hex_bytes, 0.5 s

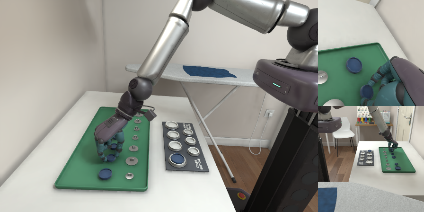R -122 410 448, 0 100 0, -80 0 -60, 13, tips 15 26 124, 15 65 126, 7 44 67, -9 40 59, -21 40 54. Camera 433, 4 44 90, 100 -8 0

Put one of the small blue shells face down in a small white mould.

99F4726317FE892801FFF80080080080080080080280E7D87F58147EA7FA80F7E4
